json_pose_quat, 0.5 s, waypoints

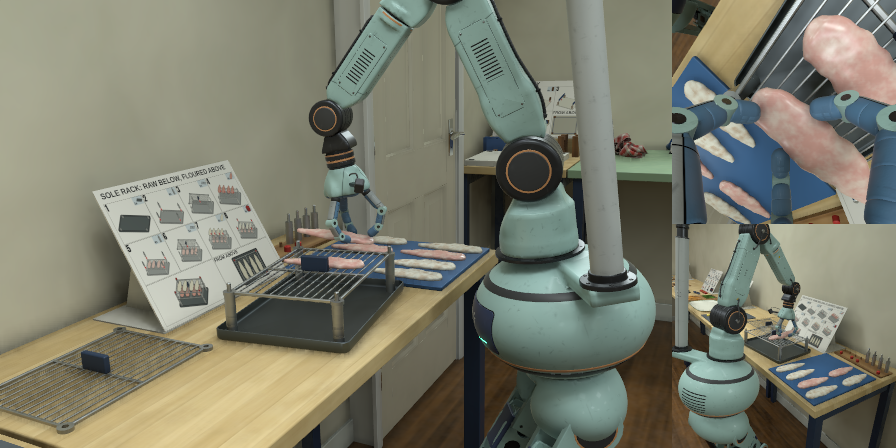R 302 -113 131, -17 4 -98, 96 -23 -18, 49, tips 0 -31 138, 31 14 136, -31 14 136. Base. Camera 360 1325 495, -1 -97 -23, -100 2 -4
{"arm": {"position": [0.302, -0.113, 0.131], "rotation": [0.069, -0.783, -0.616, 0.055], "gripper": 0.049, "thumb": [0.000, -0.031, 0.138], "index": [0.031, 0.014, 0.136], "middle": [-0.031, 0.014, 0.136]}, "base": [0.000, 0.000, 0.000]}

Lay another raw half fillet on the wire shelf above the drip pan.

{"arm": {"position": [0.302, -0.111, 0.108], "rotation": [0.113, -0.782, -0.604, 0.100], "gripper": 0.035, "index": [0.021, 0.012, 0.132], "middle": [-0.021, 0.012, 0.132]}}
